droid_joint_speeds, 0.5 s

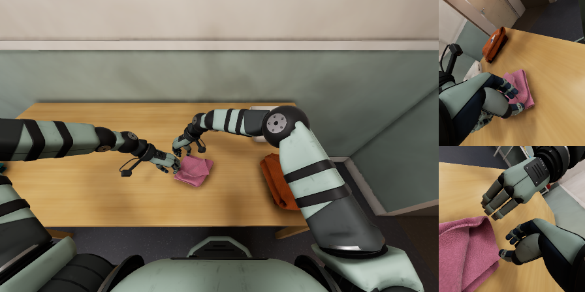R joints 109 -11 45 66 4 -33 -73, 499 161 80, 0 1 -100, -4 100 1, 22, tips 13 22 104, 18 57 105, 3 57 106, -10 57 102. L joints 137 41 12 115 3 -30 -107, 415 201 80, 1 1 -100, -3 100 1, 20, tips 12 -23 104, 18 -56 105, 4 -55 105, -11 -56 102. Torso joints 691. Base. Head 0 52. Camera 130 2 617, 61 0 -79, 0 -100 0

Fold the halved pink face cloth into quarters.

[0.10, 0.14, 0.03, 0.32, 0.01, 0.25, 0.06, 0.68, 0.000, -0.002, -0.001, 0.000, 0.004, 0.000, 0.000, 0.003, -0.001, 0.000, 0.004, 0.001, 0.07, 0.04, -0.07, -0.03, 0.01, -0.08, -0.05, 0.77, 0.000, 0.000, 0.000, 0.000, 0.000, 0.000, 0.000, 0.000, 0.000, 0.000, 0.000, 0.000, 0.000, 0.000, 0.000, 0.000, 0.00, 0.00]
